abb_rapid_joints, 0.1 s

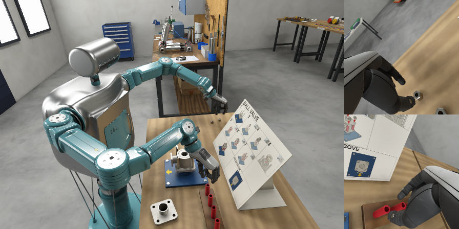R joints 93 26 -86 90 48 -90 88, 601 -135 113, 0 0 -100, 91 -40 0, 17, tips 15 24 124, 15 68 126, 6 44 74. L joints 107 66 -116 86 65 -45 52, 581 468 60, 0 0 -100, -95 -30 0, 16, tips 15 -25 124, 15 -69 125, 6 -43 74. Torso joints 290. Base. Camera 675 -712 740, -29 81 -51, 95 31 -5
T_ROB_R: MoveAbsJ [92.7,25.6,-86.3,90.2,48.3,-90.2,87.7], vmax, fine, tool0;
T_ROB_R: g_MoveTo 16.8;
T_ROB_R: Set_thumb [15.0,24.2,124.4];
T_ROB_R: Set_index [15.4,68.5,125.6];
T_ROB_R: Set_middle [6.4,43.5,74.4];
T_ROB_L: MoveAbsJ [106.5,66.4,-115.8,86.1,64.9,-44.8,52.2], vmax, fine, tool0;
T_ROB_L: g_MoveTo 16.4;
T_ROB_L: Set_thumb [15.2,-24.7,124.0];
T_ROB_L: Set_index [15.0,-68.9,125.1];
T_ROB_L: Set_middle [6.0,-43.3,74.4];
Set_torso [289.9];
Set_base [0.0,0.0,0.0];

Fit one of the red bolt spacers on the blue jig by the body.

T_ROB_R: MoveAbsJ [92.1,25.6,-86.5,90.1,47.8,-89.7,88.0], vmax, fine, tool0;
T_ROB_R: g_MoveTo 15.1;
T_ROB_R: Set_thumb [15.0,27.1,124.4];
T_ROB_R: Set_index [15.3,65.7,125.7];
T_ROB_R: Set_middle [6.3,43.3,74.3];
T_ROB_L: MoveAbsJ [106.5,66.4,-115.8,86.1,64.8,-44.9,52.3], vmax, fine, tool0;
T_ROB_L: g_MoveTo 16.7;
T_ROB_L: Set_thumb [15.0,-25.0,124.2];
T_ROB_L: Set_index [15.2,-68.5,125.2];
T_ROB_L: Set_middle [5.9,-43.4,74.6];
Set_base [-0.1,0.2,0.0];
